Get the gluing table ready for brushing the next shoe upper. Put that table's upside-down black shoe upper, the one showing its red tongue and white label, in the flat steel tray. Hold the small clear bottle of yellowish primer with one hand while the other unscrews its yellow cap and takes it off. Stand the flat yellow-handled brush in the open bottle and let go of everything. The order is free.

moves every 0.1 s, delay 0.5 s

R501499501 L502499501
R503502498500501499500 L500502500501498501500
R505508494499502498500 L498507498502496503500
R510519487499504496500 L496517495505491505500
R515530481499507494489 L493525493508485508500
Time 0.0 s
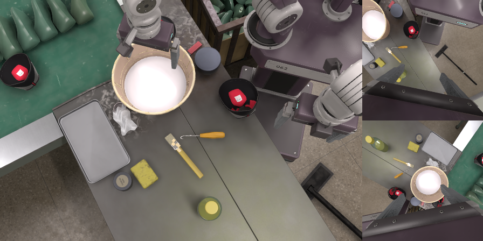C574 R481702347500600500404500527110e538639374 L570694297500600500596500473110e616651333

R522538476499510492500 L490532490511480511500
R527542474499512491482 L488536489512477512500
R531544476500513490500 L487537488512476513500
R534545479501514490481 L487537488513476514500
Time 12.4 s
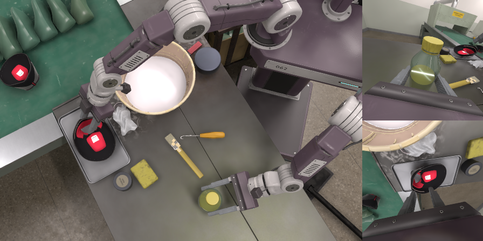C574 R426766321461589475561504421041e504677361 L519784262412543478475500597070e607706309

R559485466508478496500
R559488466509478495500
R560490466508478496500
R560491466508478496500
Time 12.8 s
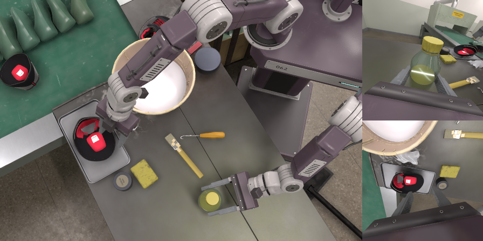C574 R449757306473593476583510445060e514665355 L519784262412543478475500597070e607706309

R560493466508479496500
R560495466508479496500
R561497467508479496500
R560498467507480496500
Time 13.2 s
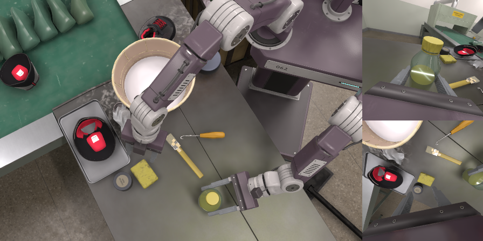C574 R473751292485597481596510475060e524660348 L519784262412543478475500597070e607706309

R556500470506481496500
R550501474506484497500
R538501482504488498500
R525501490502492498500
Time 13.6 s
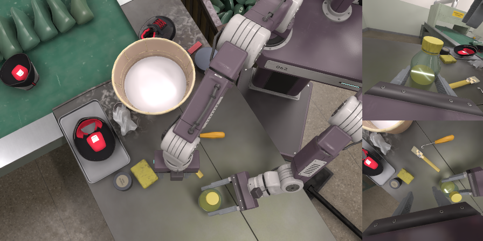C574 R497749277493599490600507506060e533663338 L519784262412543478475500597070e607706309

R513500497501496499500
hold
hold
hold
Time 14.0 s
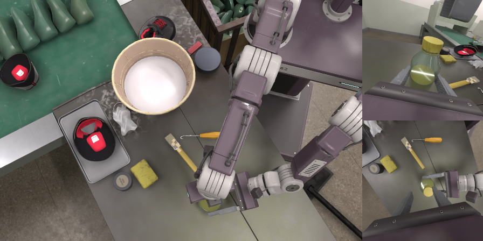C574 R519749265499600499595502531060e541673327 L519784262412543478475500597070e607706309

hold
hold
hold
R501500502
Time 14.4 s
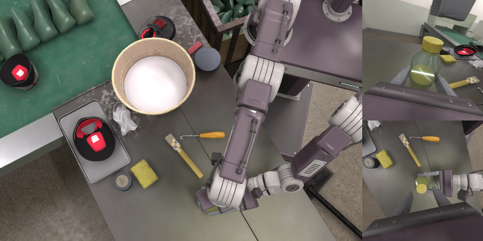C574 R523749263500600500593500536060e544678324 L519784262412543478475500597070e607706309

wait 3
R501502501
R500506501
R500512501
R500517501
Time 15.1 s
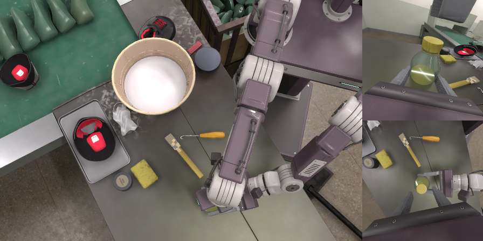C574 R523749263500600500593500536060e543678324 L519784262412543478475500597070e607706309

R500518500
R500516501
R501512501
R501507501
hold
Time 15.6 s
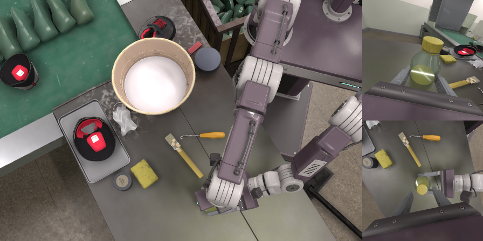C574 R522751263500600500593500536060e543679323 L519784262412543478475500597070e607706309

hold
R501499502500500500460
R502499502500500500460
R502499501500500500460
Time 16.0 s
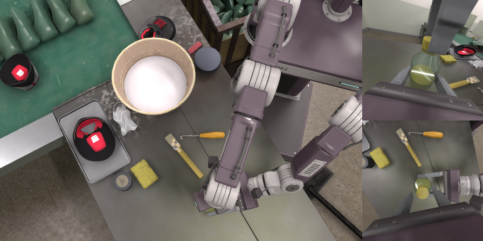C574 R522760263500600500593500536060e543682323 L519784262412543478475500597070e607706309

R502498501500500500461
hold
hold
R501499501499499500500 L501498501
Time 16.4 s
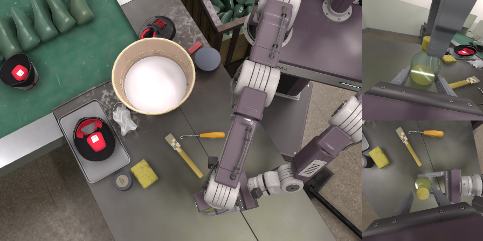C574 R522761263500600500593500536060e543682323 L519784262412543478475500597070e607706309

R501499501499492500500
R501498501500483500500
R501498502500471500500
R502499502500461500500
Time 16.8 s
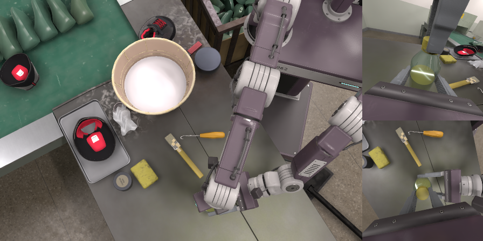C574 R522760263500600501593500536036e543682322 L519784262412543478475500597070e607706309

R502499502500452500500
R502498501500447500500
R501498501500445500500
R501499501500445500500
